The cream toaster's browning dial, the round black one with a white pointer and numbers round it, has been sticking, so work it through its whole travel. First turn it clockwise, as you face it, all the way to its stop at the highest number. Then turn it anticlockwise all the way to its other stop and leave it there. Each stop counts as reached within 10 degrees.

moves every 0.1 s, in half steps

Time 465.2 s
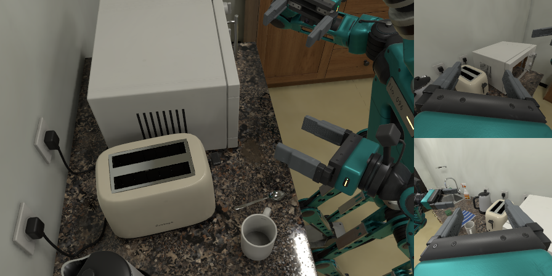C553 R534625412435507425424494565094e550675499 L529635353421507561560526576094e591685273

R500500500500500500460
R494504498504504500460
R486510492513512499460
R476518480520518499460
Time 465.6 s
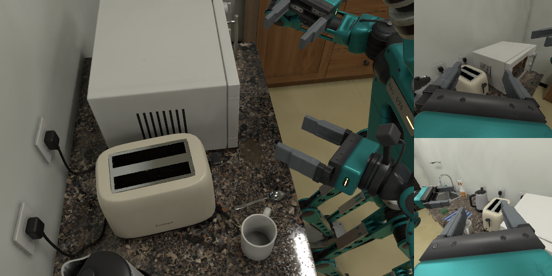C553 R531627410430512429428490569074e549673498 L529635353421507561560526576094e591685273

R467526470522522498460
R459534462525524497463
R455542455525526497500
R456548447525526497500
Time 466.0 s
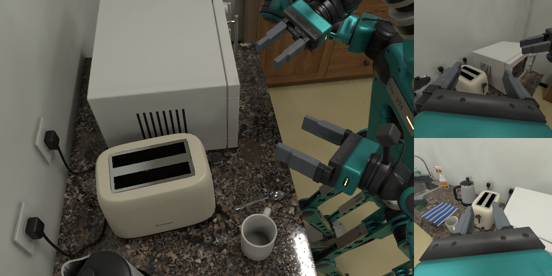C553 R522635401419526447442478578038e543663488 L529635353421507561560526576094e591685273

R459556441525524497500
R468564438525524497500
R476574439525524497500e487458428
R485582445524522499500e499440442
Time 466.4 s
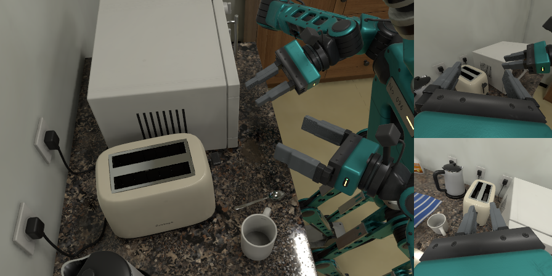C553 R515650388412536469456464582032e538656471 L529635352421507561560526576094e591685273

R492588454522522498500e505436442
R494596466522520498500e509444437
R493600474522520498500e510456435
R491600484521520495500e511464433
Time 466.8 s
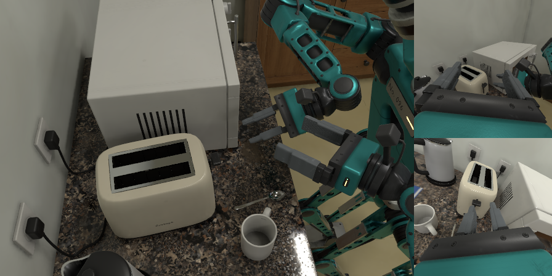C553 R513672381409541491469450581032e539644457 L529635353421507561560526576094e591685273

R490602492519520495500e514470432
R486602499519518496500e514482432
R480602503519518496500e503514437
R479594505518516498500e499528442
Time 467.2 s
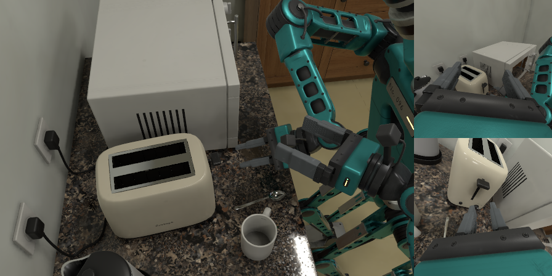C553 R509694381410543510480439577032e541641442 L529635352421507561560526576094e591685273

R481584505516514498500e503522448
R485562505511510498500e504518463
R488542504507506498500
R492522503503504497500
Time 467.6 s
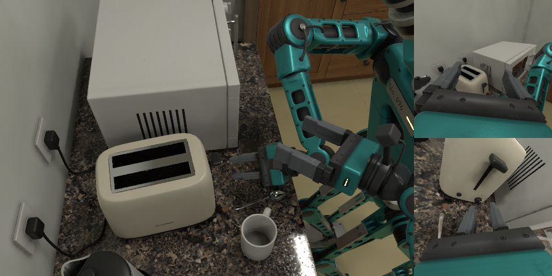C553 R506707382412542520485433573032e541646433 L529635352421507561560526576094e591685273

R497510501
R501502498500500500500
hold
hold
R497502501
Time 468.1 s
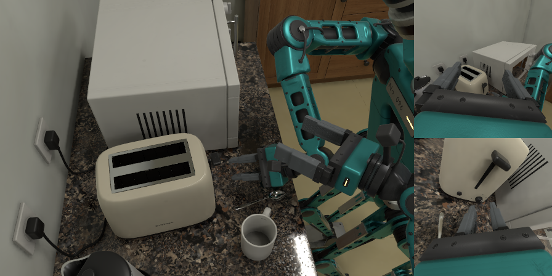C553 R506707382412543520485433573032e541647433 L529635352421507561560526576094e591685273

R483516504502500501500
R469530509
R460538508502500501500
R460538508
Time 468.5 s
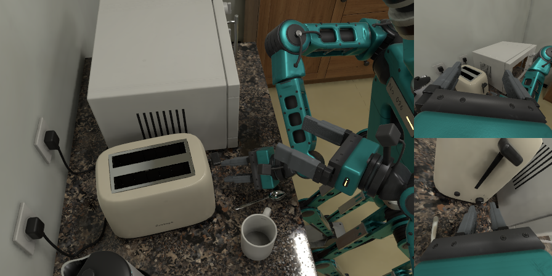C553 R500713383412542521485432572032e540651433 L529635353421507561560526576094e591685273

R465530508503498499500
R471522508
R481512504
R491506501
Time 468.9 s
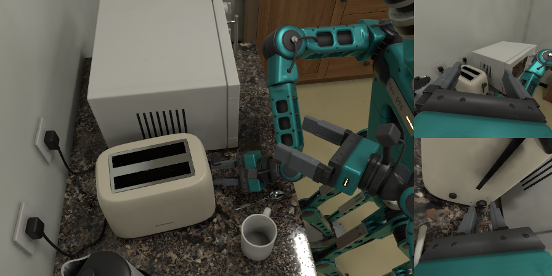C553 R493718385412542521484431571032e539654434 L529635353421507561560526576094e591685273

R497502501
hold
hold
hold
R500500500500500500488
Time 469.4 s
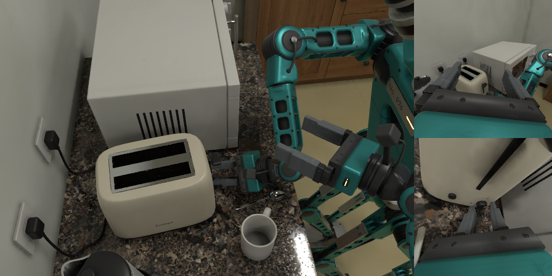C553 R493718385412542521484431571032e539654434 L529635353421507561560526576094e591685273

hold
hold
hold
hold
hold
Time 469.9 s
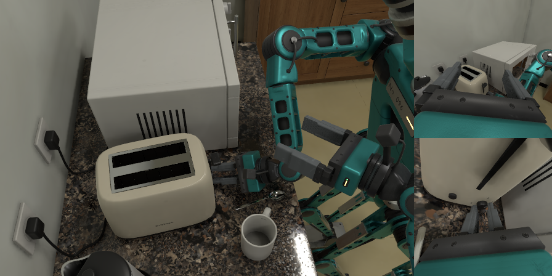C553 R493719385412542521484431571023e539654434 L529635352421507561560526576094e591685273

R500498500488500498496
R501500498466500493500
R501500498451500489500
R500502496439502487500
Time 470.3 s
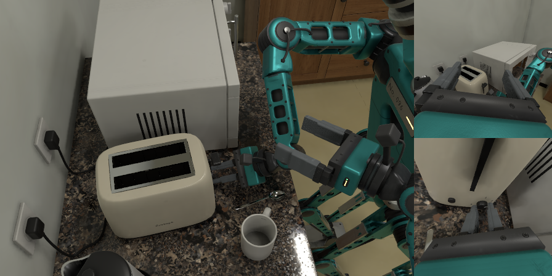C553 R493719384415552507480456587023e537655443 L529635352421507561560526576094e591685273

R500500496435502485500
R500500496433500485500e493520583
R500500496437500486500
R501500496447502488500
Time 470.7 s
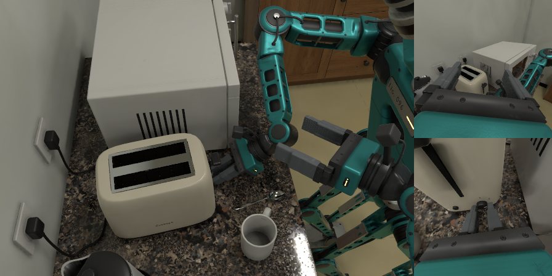C553 R493719383421557480478505598023e536660461 L529635353421507561560526575094e591685273

R501498496462502492500
hold
R500498500496500499500
hold
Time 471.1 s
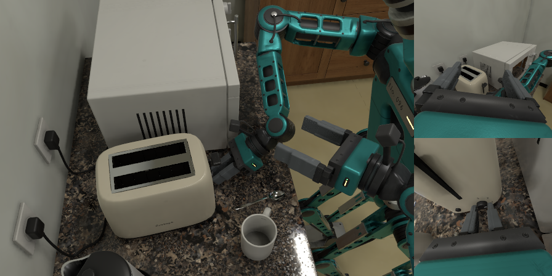C553 R493719383422557473479517596023e536664467 L529635352421507561560526576094e591685273

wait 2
R500498500502500501510
R500498500502500501509
R500498500499500502500
hold
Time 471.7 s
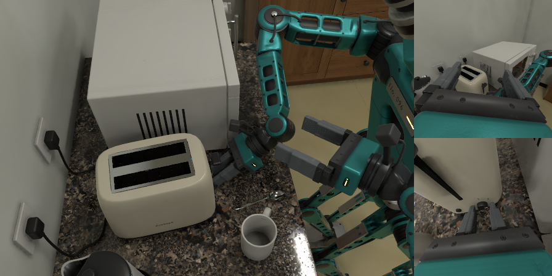C553 R493719383422557473479517596032e536663467 L529635352421507561560526576094e591685273

hold
hold
R499502502516500504500
R499502504546500509500e498462439
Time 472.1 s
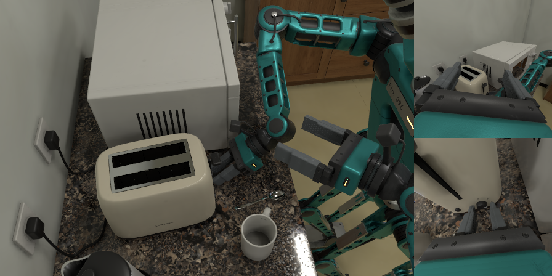C553 R493719383421557476479512597032e536663466 L529635353421507561560526576094e591685273

R499500504571500517500
R498498506586500521500
R500498506586500521500
R500496504577502517500
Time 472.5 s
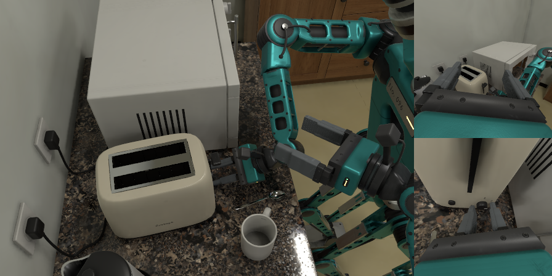C553 R493719384414550509481452586032e537655443 L529635353421507561560526576094e591685273

R500496504553502512500
R499496502523500507500
hold
R500500500
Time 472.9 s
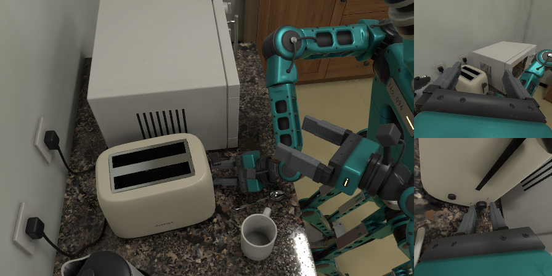C553 R493718385411541521485431571032e539655434 L529635352421507561560526576094e591685273

hold
R500502500498500499488
hold
hold
hold
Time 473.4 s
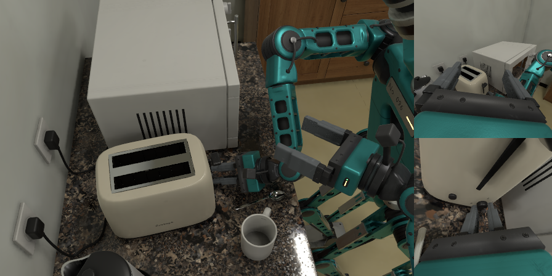C553 R493719385412542521484432572023e539655435 L529635352421507561560526576094e591685273

R500498500488500498500
R501500498469500492496e493492534
R501502498453500488500
R501502496443500486500
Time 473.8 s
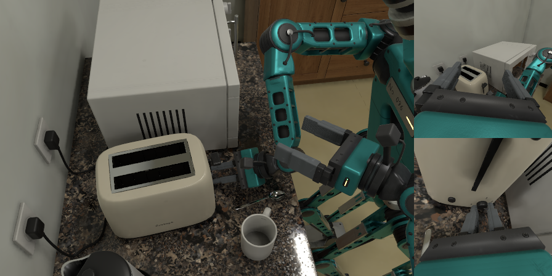C553 R493719384414550511481450584023e537654442 L529635352421507561560526576094e591685273

R501502496437500486500
R501500496435500485500
R501500496439500485500
R501500496449502487500e500528566
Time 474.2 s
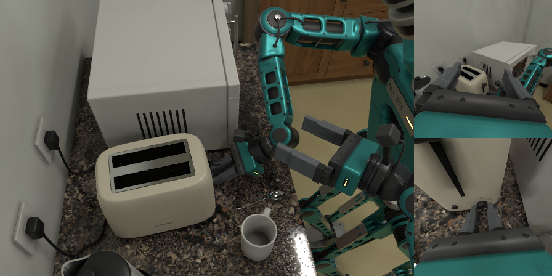C553 R493719383420557484478497598023e536660460 L529635352421507561560526575094e591685273

R501500498465502491500
R501500498484500496500
hold
hold
R500500500500500500510
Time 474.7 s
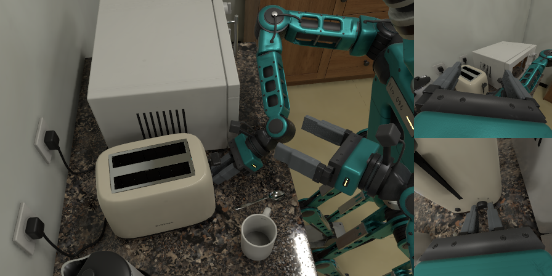C553 R493719383422557475479514597023e536663466 L529635353421507561560526576094e591685273

R500500500500500500509
hold
hold
R500500500504500501500
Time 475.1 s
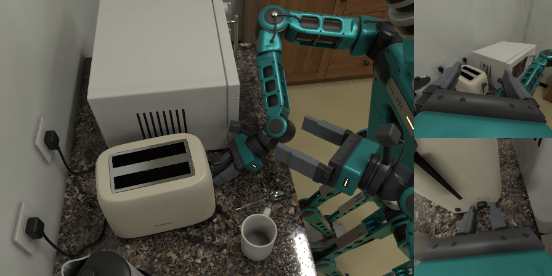C553 R493719383422557475479514597032e536663466 L529635352421507561560526576094e591685273

R499500502523500507500e498482471
R499500504545500511500
R500500504561500513500e502464417
R500500504569500516500
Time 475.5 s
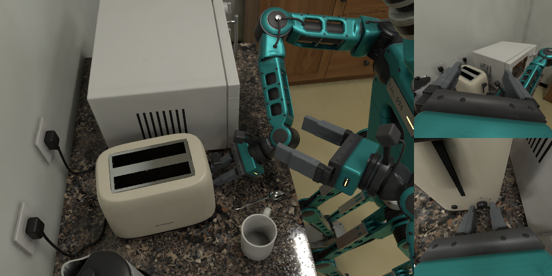C553 R493719384418557492479483596032e536657455 L529635353421507561560526576094e591685273

R498498506571500517500
R498496506569502516500
R500496504561502515500
R501496503549500513500
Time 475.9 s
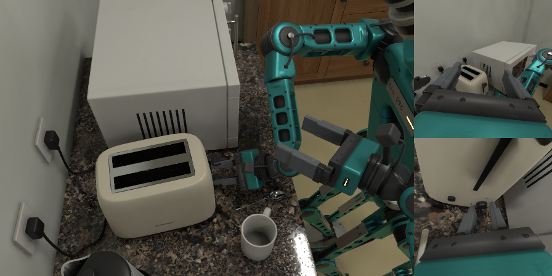C553 R493719385412544519484435574032e538655436 L529635352421507561560526576094e591685273

R499498502529500507500
R500498500
Re503492497
hold
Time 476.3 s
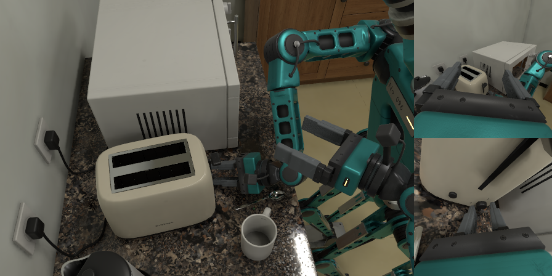C553 R493718385411538525486425565032e540654431 L529635353421507561560526576094e591685273

hold
R500502500500500500488
hold
hold
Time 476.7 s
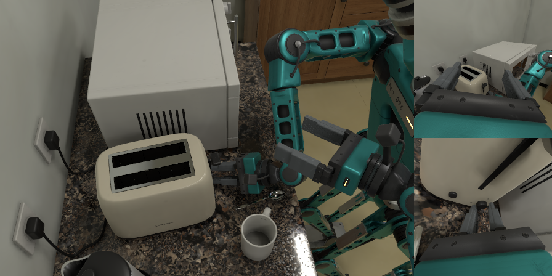C553 R493718385411538524486425565023e540654431 L529635352421507561560526576094e591685273

hold
R500498500496500499500
R500500500481500495496
R500500500461500491500
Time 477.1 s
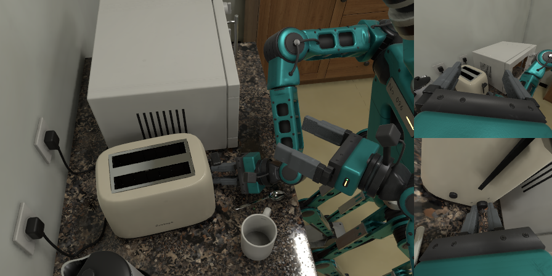C553 R493719385412541522485430570023e539654433 L529635352421507561560526576094e591685273

R501502498449500489500
R501502498443502486500
R501502496439502485500
R501502496439500487500
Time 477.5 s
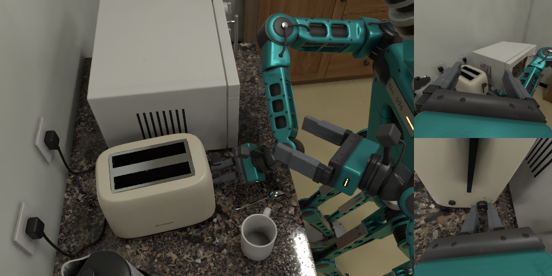C553 R493719384416555501480468592023e536655449 L529635352421507561560526575094e591685273

R500500496439500487500e494524575
R500500496441500486500
R500500496448500486500
R501500496457502490500
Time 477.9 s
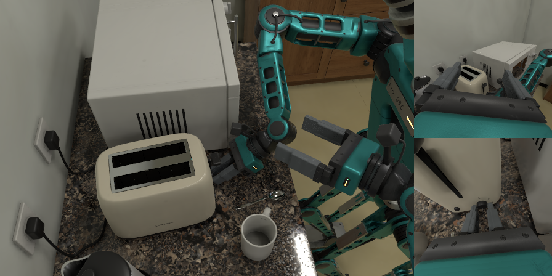C553 R493719383422557475478513597023e536662466 L529635353421507561560526575094e591685273

R501500498476502495500e502516527
hold
R500500500500500500500
hold
R500500500500500500510
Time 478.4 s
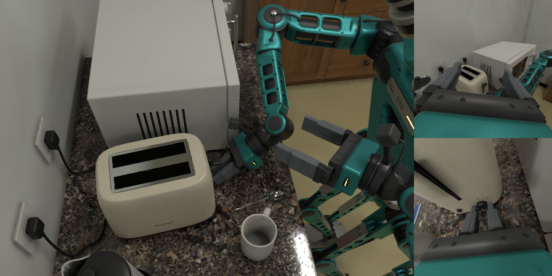C553 R493719383423556469479524595023e536664469 L529635353421507561560526576094e591685273

R500500500500500500509
hold
hold
R500500500504500501500
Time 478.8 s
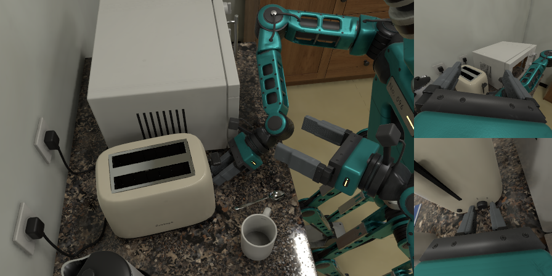C553 R493719383423556469479524595032e536664469 L529635352421507561560526576094e591685273

R499502502529500507500
R499502504560500512500e497454426
R499498504581500519500
R499496508588500522500
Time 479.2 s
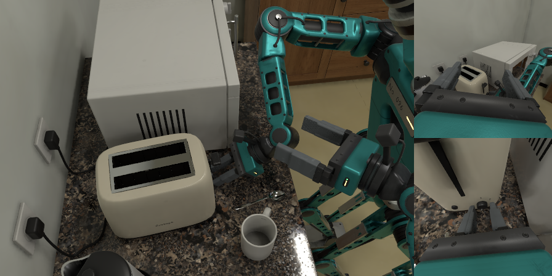C553 R493719383418557492479483596032e536657454 L529635352421507561560526576094e591685273

R499496508583500519500
R499496504567500515500
R499498502539502509500
hold
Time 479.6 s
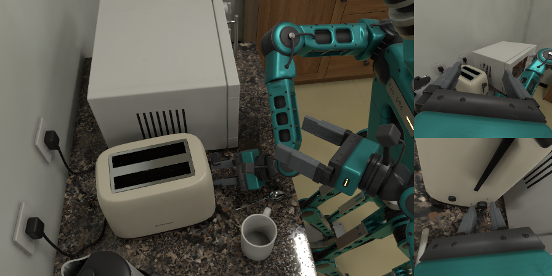C553 R493718384413545517483438577032e538654437 L529635352421507561560526576094e591685273

hold
hold
R501500498500498500488
Re502494494
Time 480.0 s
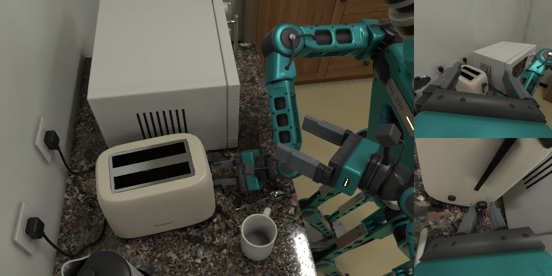C553 R493719385412545518483437575032e538654436 L529635352421507561560526576094e591685273

hold
hold
R499500502496502500500
R500500500480502496500
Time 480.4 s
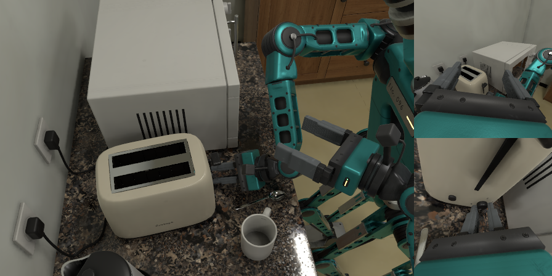C553 R493719384412545518483437576023e539653436 L529635352421507561560526576094e591685273

R501502498462500492496
R501502498451500487500
R501502498446500485500
R501502496443500486500
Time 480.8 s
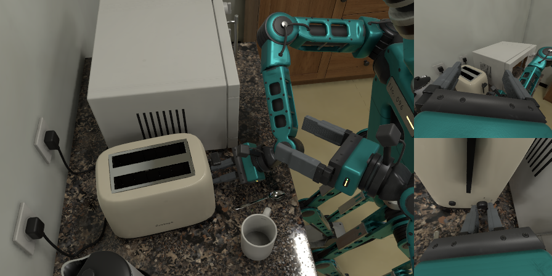C553 R493719384416555500480469593023e536655449 L529635352421507561560526576094e591685273

R501502496443500486500e495522573
R501500496441500486500
R501500496445500487500
R501500496457500490500
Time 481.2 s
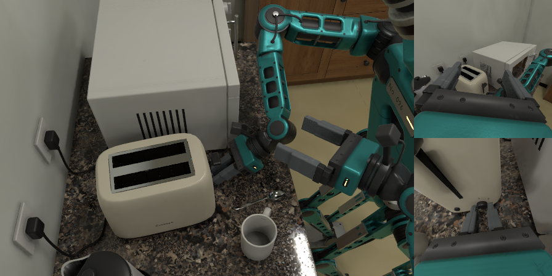C553 R493719383422557474479514597023e536662466 L529635353421507561560526575094e591685273

R501500498472500494500e504518534
R501500498486500497500
hold
hold
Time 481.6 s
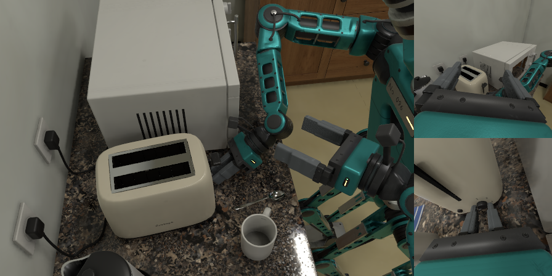C553 R493719383423555467479527594023e537665470 L529635353421507561560526576094e591685273

R499500502520500504500
R499500502541500510500
R499500504552500514500e496460432
R499500504557500514500
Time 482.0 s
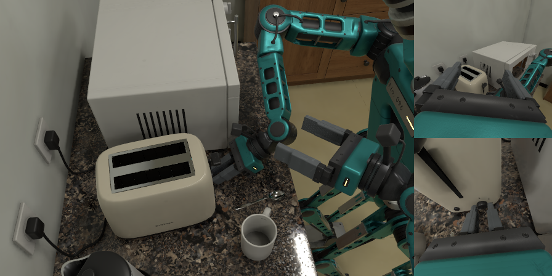C553 R493719383420557482479501598023e536659461 L529635353421507561560526576094e591685273

R498500506561500515500
R498500506561500515500
R498498506561500515500
R498498506559500514500e516484425
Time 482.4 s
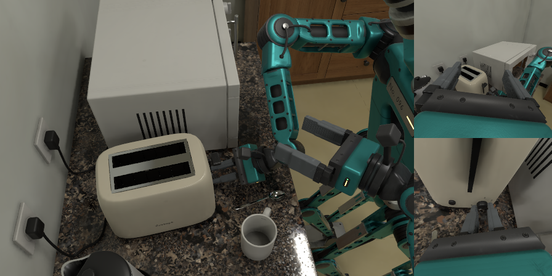C553 R493719384414551508481454587023e537654443 L529635352421507561560526576094e591685273

R499498504553500512500
R499498504541500510507
R499498504524500505506
hold
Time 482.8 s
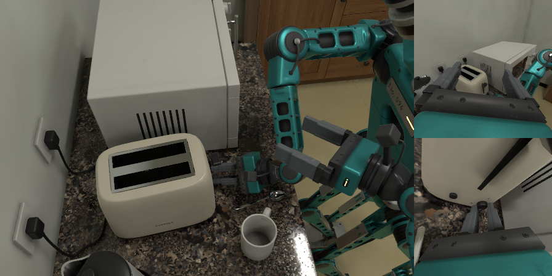C553 R493718385411540523485428568023e540653432 L529635352421507561560526576094e591685273

hold
hold
hold
R500500500500500500500
hold
hold
hold
R500500500500500500510
R500500500500500500509
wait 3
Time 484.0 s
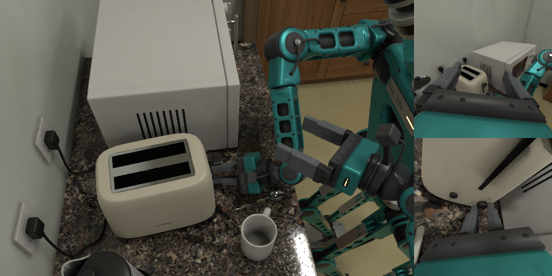C553 R493718385411540523485427567023e540653432 L529635353421507561560526576094e591685273

hold
hold
hold
R500500500490500498500
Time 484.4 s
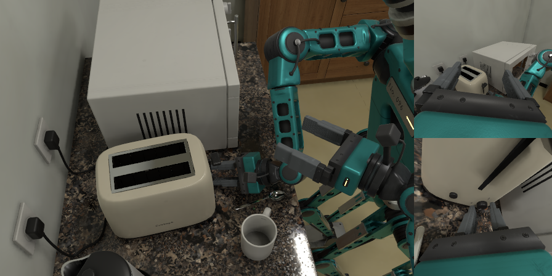C553 R493718385411540523485428568032e540653432 L529635352421507561560526576094e591685273

R500502500466500493500
R501504498445500487500
R501504496431500484500
R500502494426500482500
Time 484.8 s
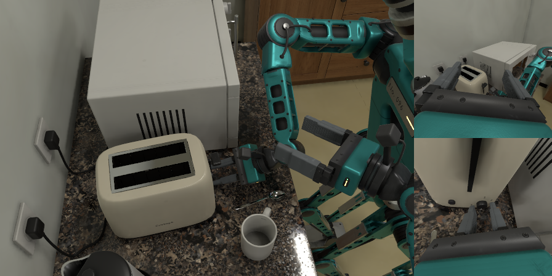C553 R493719384416554502480466592032e537654445 L529635352421507561560526576094e591685273

R500502494424500481500e491522595
R500502494427500482500
R501500496437500486500
R501498498452500490500
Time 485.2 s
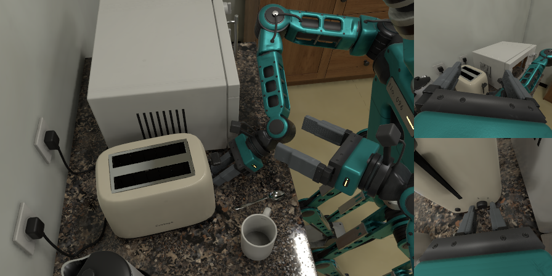C553 R493719383422556473480519596032e536661465 L529635353421507561560526575094e591685273

R501498498476500495500
hold
hold
hold
R500500500500500500488
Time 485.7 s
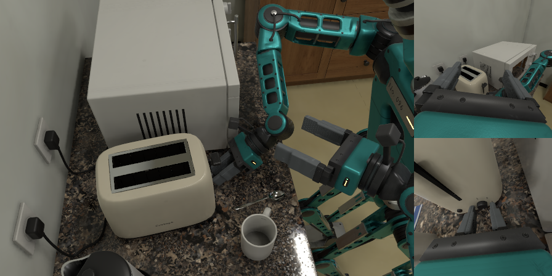C553 R493719383423556469480525595032e536664469 L529635353421507561560526576094e591685273

R500500500
hold
hold
hold
hold
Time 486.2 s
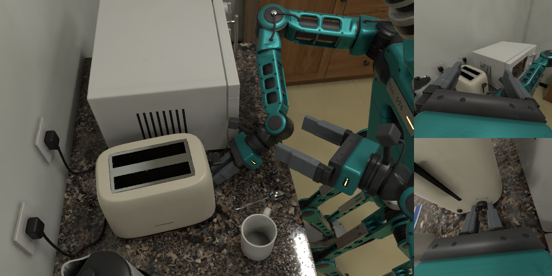C553 R493719383423556469480525595023e536664469 L529635353421507561560526576094e591685273

R500500500508498501496
R499502502526498506500
R499502502543500510500e497464443
R499502504555500513500
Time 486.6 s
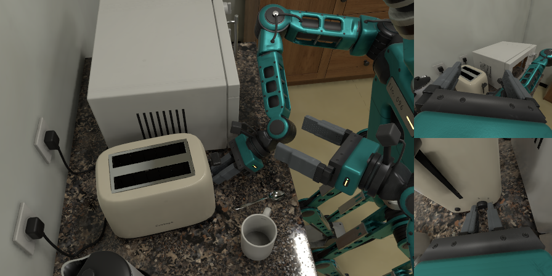C553 R493719383421557479479506598023e536660463 L529635353421507561560526576094e591685273

R499502504561500513500
R498500506561500513500
R498500506561500515500e512476419
R498500506561500515500
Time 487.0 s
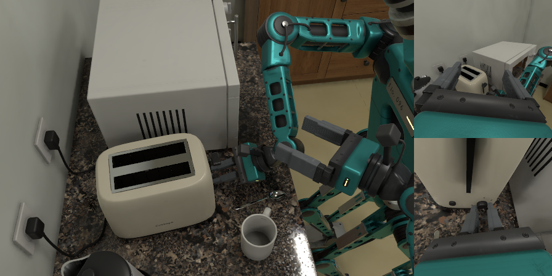C553 R493719384415552506481459589023e537654445 L529635352421507561560526576094e591685273

R498498506560500512500
R498498506551500511500
R499498504538500508500
R499498504517500505500
